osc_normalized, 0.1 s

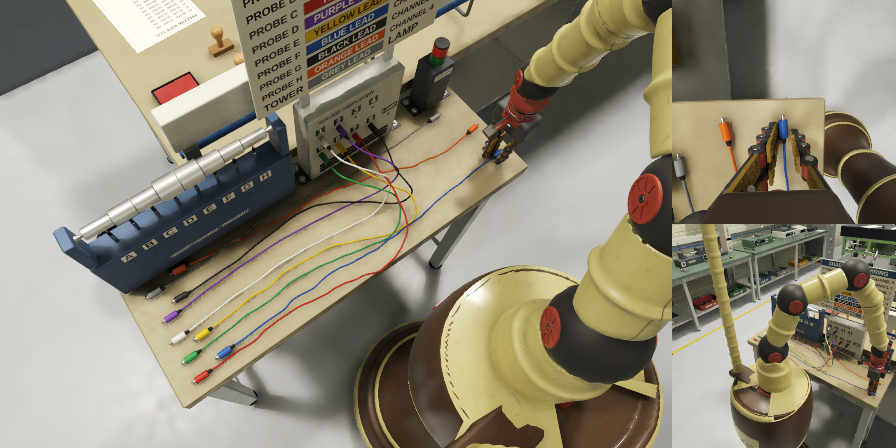R 404 -344 21, 0 -6 -100, -100 -1 0, 18. Camera 146 345 986, 32 -25 -92, -58 -81 2

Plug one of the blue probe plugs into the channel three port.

[0.000, 0.000, 0.000, 0.000, 0.000, 0.000, 1.00]
